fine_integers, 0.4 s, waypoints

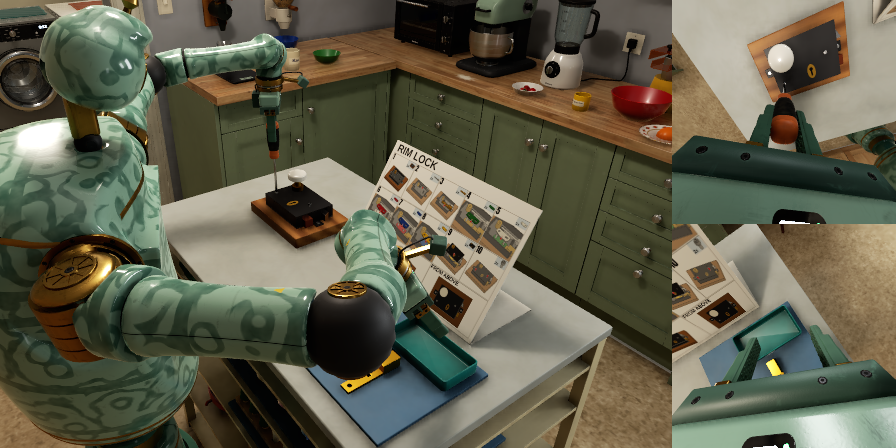R 540 -142 174, 58 1 -81, 0 -100 -1, 70. L 397 558 237, 0 -1 -100, -23 -97 1, 28. Base. Camera 188 -811 797, 23 82 -52, 96 -27 0
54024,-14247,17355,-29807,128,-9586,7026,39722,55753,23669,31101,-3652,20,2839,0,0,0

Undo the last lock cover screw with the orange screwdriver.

54089,-14200,17335,-29816,128,-9580,7026,39625,55629,23329,29354,10930,-3,0,-5,-2,-1
